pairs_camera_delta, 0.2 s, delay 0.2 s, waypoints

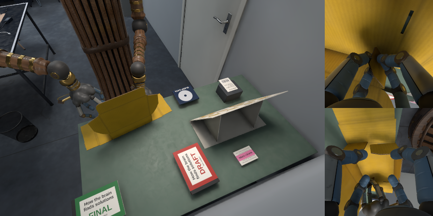R -366 7 892, 29 61 74, 38 -79 49, 75, tips 0 -48 179, 48 0 179, 0 47 179, -47 0 179. L -115 39 986, 6 88 47, 14 -47 87, 0, tips 0 7 175, 11 -6 177, -2 -11 178, -12 6 178. Base. Camera 849, -2 -58 -81

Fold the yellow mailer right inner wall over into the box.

R: position x=-68 y=+59 z=-24 rotation rx=-4.5 ry=+3.5 rz=-6.8 grip=-1 thumb thumb_x=+0 thumb_y=+0 thumb_z=+0 index index_x=+0 index_y=+0 index_z=+0 middle middle_x=-1 middle_y=+0 middle_z=+0 ring ring_x=+0 ring_y=+0 ring_z=+0 | L: position x=-1 y=+7 z=+11 rotation rx=+0.4 ry=-0.1 rz=+1.1 thumb thumb_x=+0 thumb_y=-22 thumb_z=-17 index index_x=-39 index_y=+6 index_z=-33 middle middle_x=+1 middle_y=+41 middle_z=-34 ring ring_x=+40 ring_y=-6 ring_z=-32 | base forward=+0 left=+0 turn_left=+0.0
